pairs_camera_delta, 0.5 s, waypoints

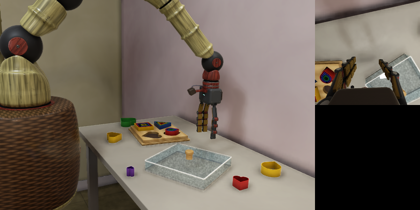R 202 105 1195, -3 97 23, 34 22 -91, 77. Base. Camera 446, 2 -97 -22

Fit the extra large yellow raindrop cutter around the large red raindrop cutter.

position x=+133 y=+35 z=-137 rotation rx=+0.1 ry=-14.0 rz=-3.6 | base forward=+0 left=+0 turn_left=+0.0
